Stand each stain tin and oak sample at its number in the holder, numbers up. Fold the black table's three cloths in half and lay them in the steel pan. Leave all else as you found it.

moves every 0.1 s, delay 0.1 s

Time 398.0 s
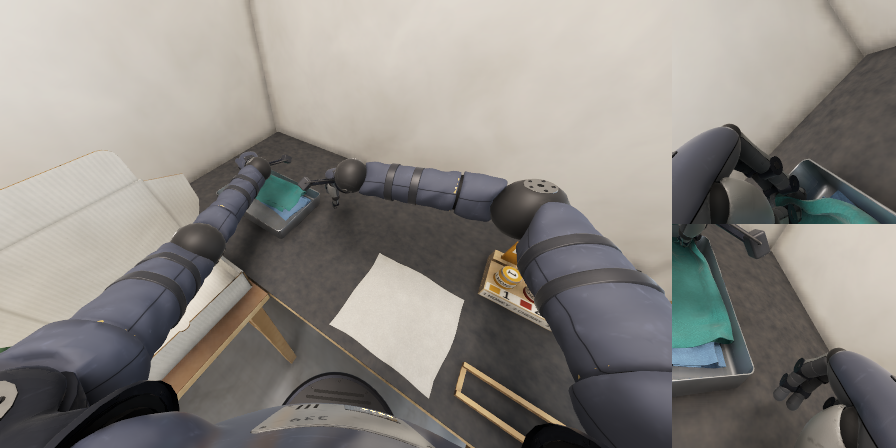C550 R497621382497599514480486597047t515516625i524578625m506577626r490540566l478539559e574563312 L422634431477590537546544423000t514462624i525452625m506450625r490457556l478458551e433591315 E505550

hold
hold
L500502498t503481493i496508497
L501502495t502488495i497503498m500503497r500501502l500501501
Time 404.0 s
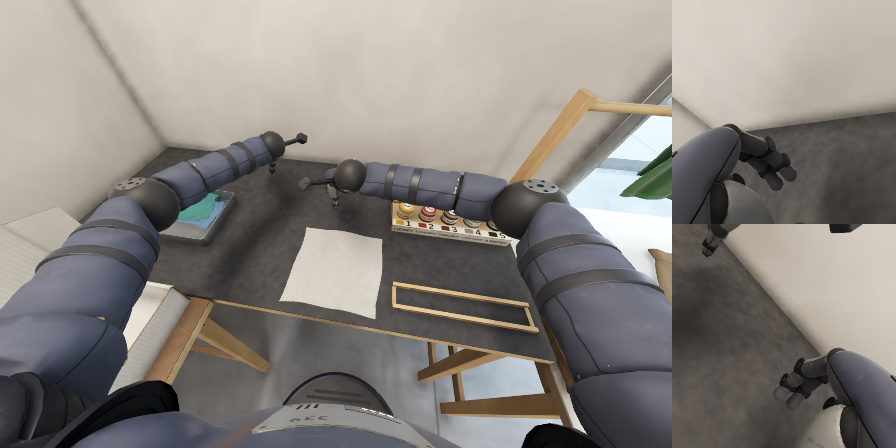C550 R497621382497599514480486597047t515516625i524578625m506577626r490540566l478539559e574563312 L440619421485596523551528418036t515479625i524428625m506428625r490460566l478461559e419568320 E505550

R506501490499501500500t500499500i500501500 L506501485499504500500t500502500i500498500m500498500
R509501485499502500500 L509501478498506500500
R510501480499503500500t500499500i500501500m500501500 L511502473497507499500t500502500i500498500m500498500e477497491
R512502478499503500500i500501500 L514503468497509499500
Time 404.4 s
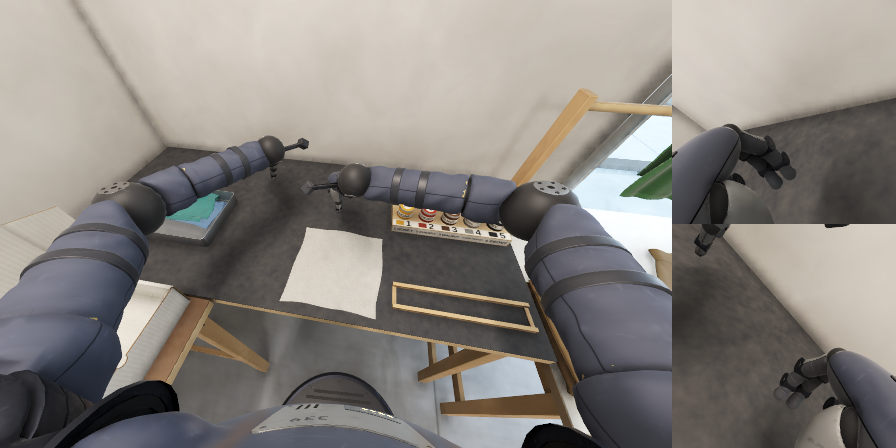C550 R501621376497599513483487598048t515515625i524578625m506578626r490540566l478539559e579563311 L444619412487597522544525414040t515480625i524426625m506426625r490460566l478461559e410568317 E505550

R513503476498503500500t500499500i500501500m500501500 L515503465497509499500t500502500i500498500m500498500
R514503475498503499500i500501500 L515503464496510499500
R514502475498503499500t500498500i500501500m500502500 L515503464496510499500t500503500i500498500m500498500
R514502475498503500500i500501500 L516503464496510499500
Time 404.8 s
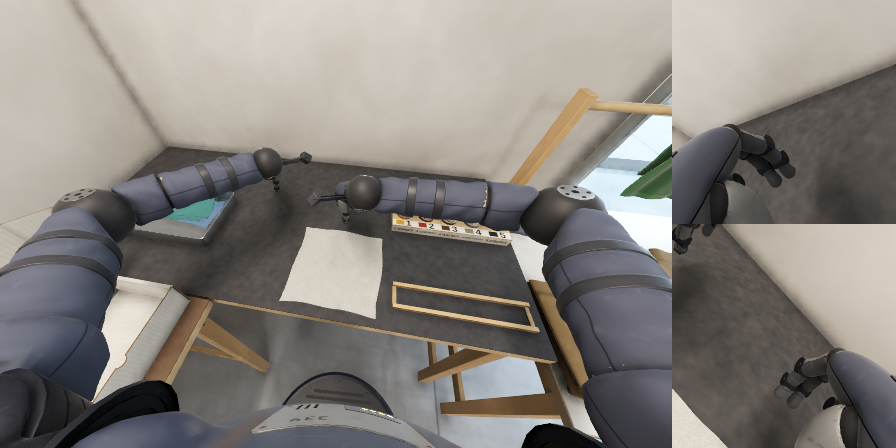C550 R507622365498599511487489599050t515514625i524579625m506579626r490540566l478539559e587563308 L450621396491598519531521407044t515482625i524424625m506424625r490460566l478461559e401568312 E505550

R514503475498503500500i500502500 L516503465496510499500t500503500i500498500m500498500e486497491
R514503476498503499500 L516503465496509500500e486496491
R514503476498503499500t500499500m500501500 L516503465496509499500t500502500i500497500m500498500e488497492
R514503475498503500500 L516504464496510499500
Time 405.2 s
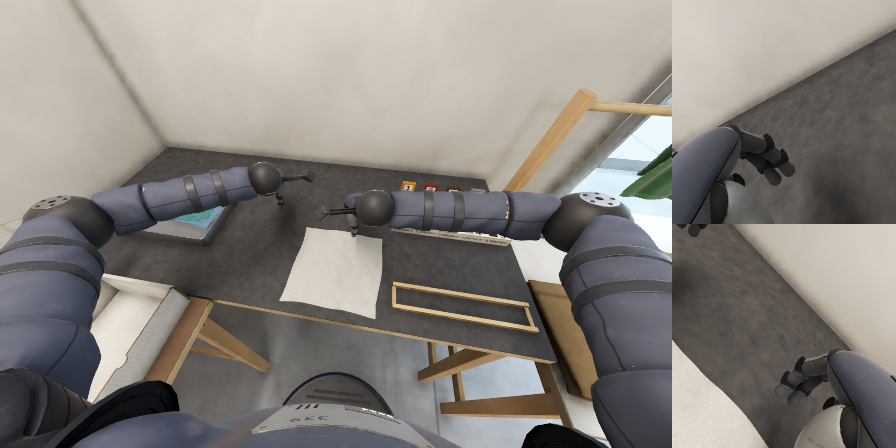C550 R513623354499600508492492599053t515513625i524581625m506581626r490540566l478539559e593564305 L457622381495599515517516403049t515485625i524422625m506422625r490460566l478461559e395567308 E505550

R514502475498504500500t500498500i500501500m500501500 L515503465496510499500t500502500i500497500m500498500
R514502475498504500500 L515503464496510499500m500498500
R514502476498503500500i500502500m500501500 L515503464496510500500t500503500i500498500m500497500
R514503476498503499500i500501500 L516504465496510500500m500498500
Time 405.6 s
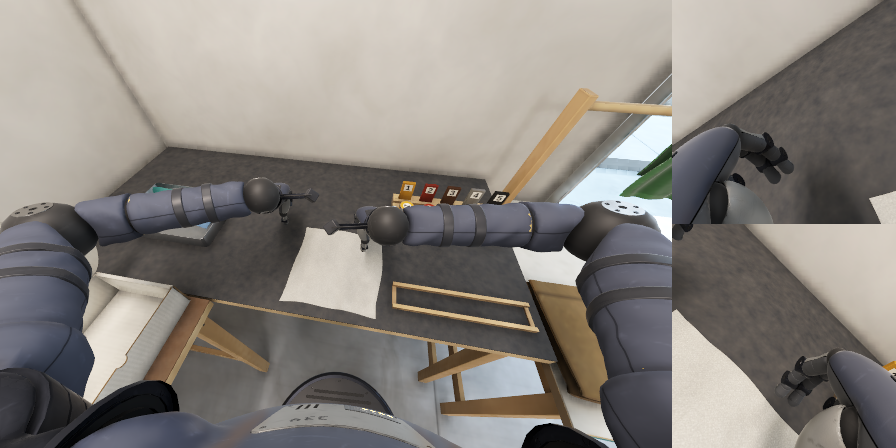C550 R519624343499600506497494600056t515511625i524582625m506582626r490540566l478539559e600565301 L464624365497599510502510401053t514487625i524419625m506419625r490460566l478461559e391568304 E505550

R513504476498503499500t500499500i500501500m500502500 L516504465497510499500t501503500i500498500m500498500
R512506477498503500500 L515504465497509499500e496499497
R510507479498502500500 L514504467496509499500
R507505488 L509502480
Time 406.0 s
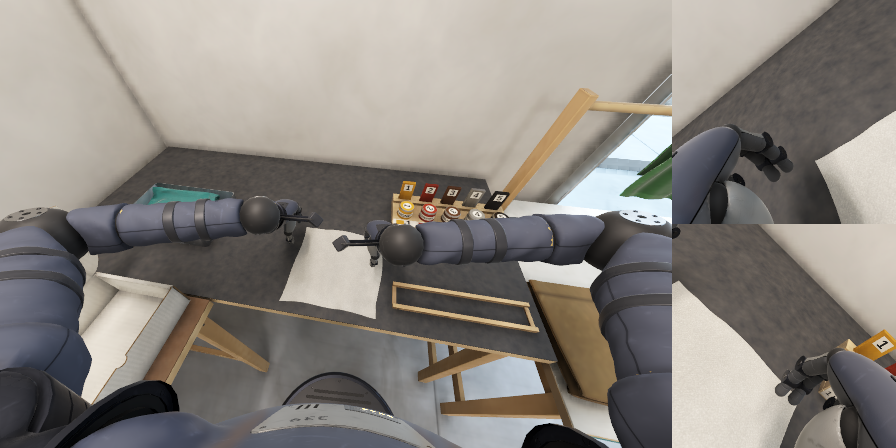C550 R524627333499600504501496600058t514511625i524583625m506584626r490540566l478539559e604567298 L471625349500600506488506401058t515490625i524417625m506417625r490460566l478461559e389568303 E505550

R502501496 L503501494499502500500
hold
hold
R502509494500501500500 L504508487499503500500m500499500
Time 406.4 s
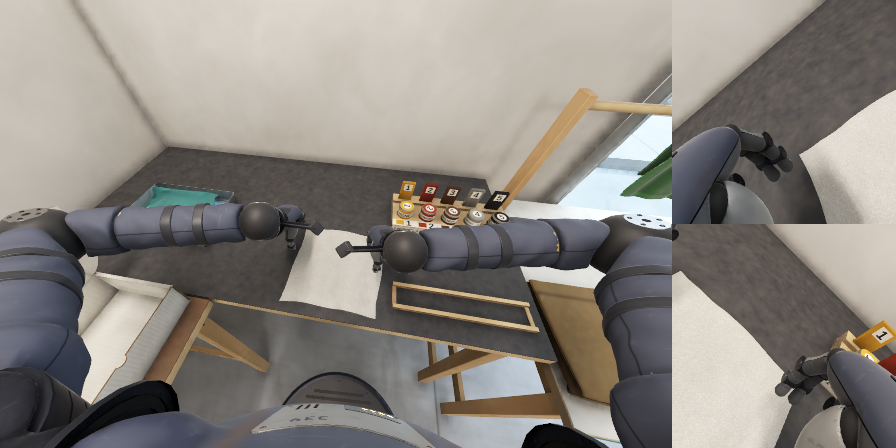C550 R525627332500600503501497600058t514511625i524583625m506584626r490540566l478539559e605567297 L472626348500600505486505401058t515490625i524417625m506417625r490460566l478461559e389568303 E505550

R505518489499502500500 L509516476498506500500
R504522489 L509522477498506499500
R502521494 L506524485498504499500
R500518497 L502523492
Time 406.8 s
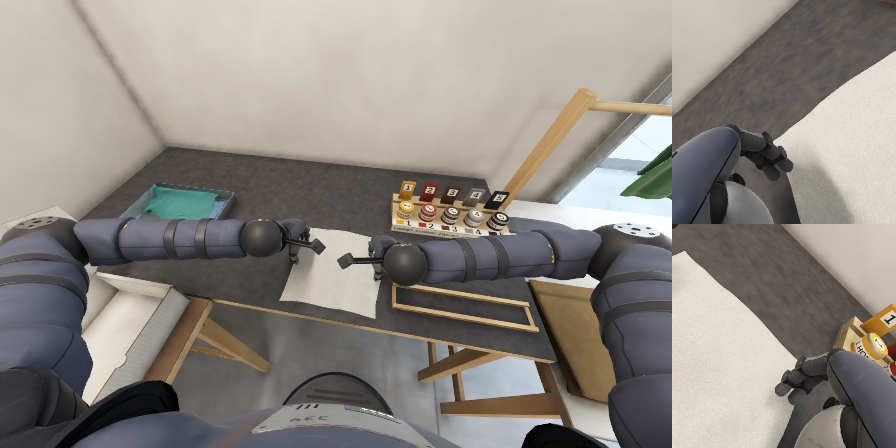C550 R526636328500600502503498600058t514511625i524583625m506584626r490540566l478539559e605572296 L475634339501600502479502402058t515490625i524417625m506416625r490460566l478461559e389574302 E505550

R500513499 L500518497500501500500
R500507499 L500509499
L501502499
R501500500
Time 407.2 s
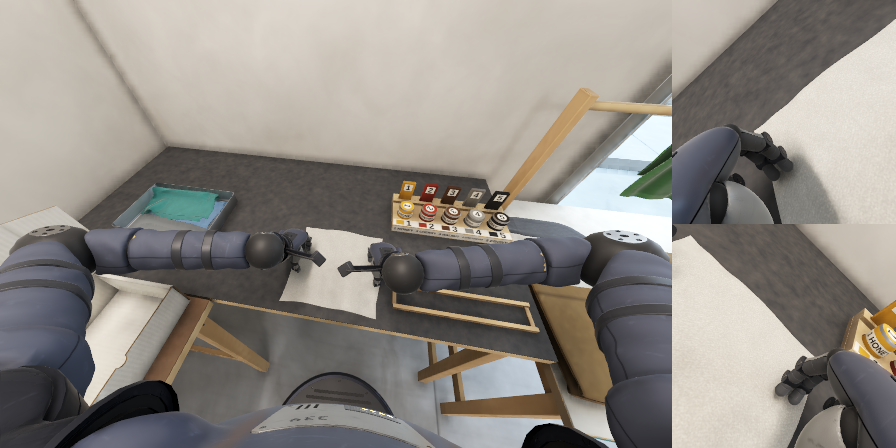C550 R526639327500600502503498600058t514511625i524583625m506584626r490540566l478539559e605574295 L475639338501600502478502403058t515490625i524417625m506416625r490460566l478461559e390576301 E505550

L500500500
R500500500
R498501500 L500501500
R496502501
